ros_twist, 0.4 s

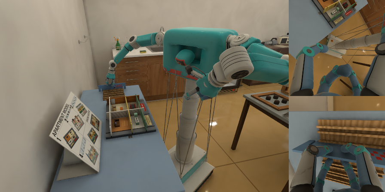R 287 -744 67, 22 -13 -97, -26 95 -19, 28, tips 0 -21 123, 21 0 123, 0 21 123, -21 0 123. L 462 302 396, -22 -61 -76, -25 -72 65, 72, tips 0 102 102, 33 0 123, 0 17 79, -33 0 123. Base. Camera 966 589 681, -57 -68 -46, -76 66 -2

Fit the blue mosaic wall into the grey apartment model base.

right_twist: {linear: {x: 0.000, y: 0.000, z: 0.000}, angular: {x: 0.00, y: 0.00, z: 0.00}}
right_gripper: {position: 0.018}
right_thumb: {thumb_x: 0.000, thumb_y: 0.015, thumb_z: 0.001}
right_index: {index_x: -0.017, index_y: 0.000, index_z: 0.000}
right_middle: {middle_x: 0.000, middle_y: -0.017, middle_z: 0.000}
right_ring: {ring_x: 0.020, ring_y: 0.000, ring_z: 0.000}
left_twist: {linear: {x: 0.000, y: 0.000, z: 0.000}, angular: {x: 0.00, y: 0.00, z: 0.00}}
left_gripper: {position: 0.072}
left_thumb: {thumb_x: 0.000, thumb_y: 0.000, thumb_z: 0.000}
left_index: {index_x: 0.000, index_y: 0.000, index_z: 0.000}
left_middle: {middle_x: 0.000, middle_y: 0.000, middle_z: 0.000}
left_ring: {ring_x: 0.000, ring_y: 0.000, ring_z: 0.000}
cmd_vel: {linear: {x: 0.000, y: 0.000}, angular: {z: 0.000}}
